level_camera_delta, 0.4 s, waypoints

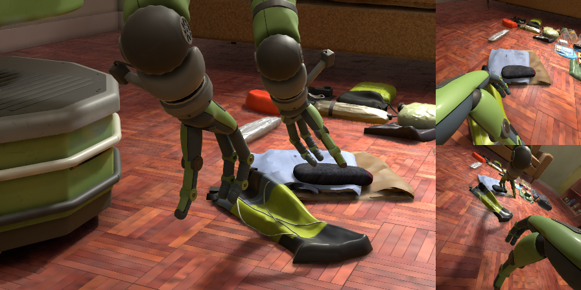R -8 347 906, 0 100 0, 66 0 75, 77, tips 15 -4 144, 23 88 144, 6 88 144. L 216 407 1294, 56 83 -5, 28 -24 -93, 96, tips 15 14 145, 23 -96 144, 6 -97 144. Camera 552, 1 29 96, 100 -3 0

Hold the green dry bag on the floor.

R500500500500500500499t500498499i500500500m500500500 L475493601536496478501t500500500i500500500m500500500
